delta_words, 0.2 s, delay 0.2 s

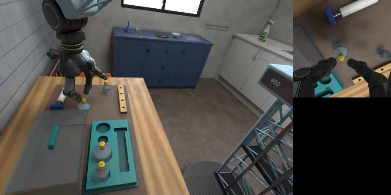R -199 367 486, 2 100 8, 30 -9 95, 24, tips 0 -25 175, 30 122 159, 0 22 178, -30 122 159. Camera 486, 8 59 81, 99 -14 0

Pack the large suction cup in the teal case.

R right 1 down 27 away 2 tipaway 0 open 1t500500500i500503497m500500500r500503498
